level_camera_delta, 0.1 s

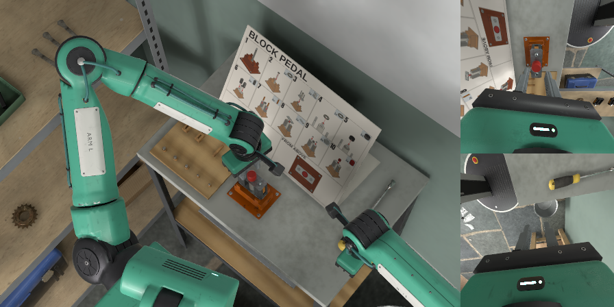R 164 1654 454, -2 100 0, 65 1 76, 29. L -71 1689 694, 0 100 0, -79 0 -62, 33. Base. Camera 1857, -6 91 40, 100 7 0

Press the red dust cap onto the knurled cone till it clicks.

R500500499500500500500 L473469504500500500527 B500500500
